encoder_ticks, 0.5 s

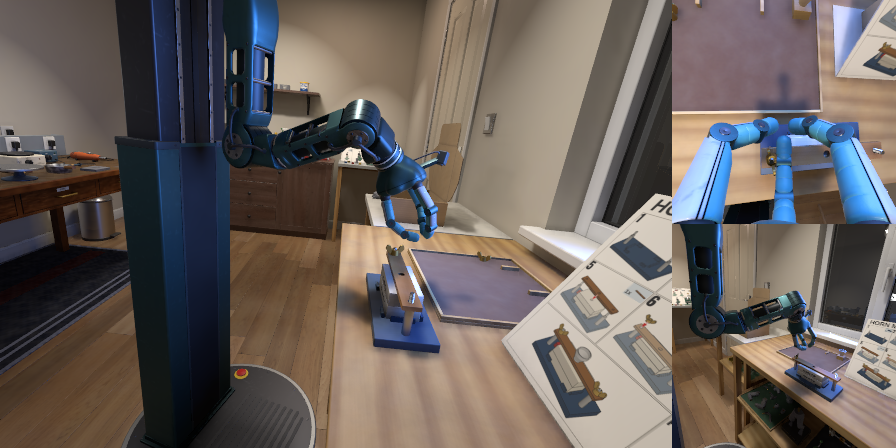R joints 10 -9 120 46 -82 87, 447 25 129, 51 0 -86, -19 -98 -11, 14, tips 0 -16 151, 13 7 150, -13 7 150. Torso joints 765. Base. Camera 463 -604 309, -28 92 -29, 94 32 9
2167,1950,3415,2568,1120,3034,14,0,-16,151,13,7,150,-13,7,150,765,0,0,2048

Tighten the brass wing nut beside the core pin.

2125,1896,3482,2454,989,2748,21,0,-19,152,16,10,152,-17,9,152,765,0,0,2048
